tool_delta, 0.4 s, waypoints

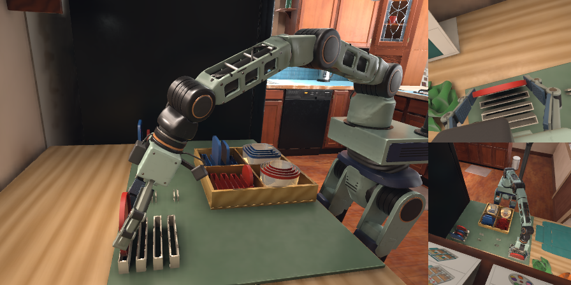R -165 335 476, -46 89 -9, -19 0 98, 120. Base. Camera 408, 1 32 95, 100 -4 0

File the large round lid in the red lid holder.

R516507453500500500493
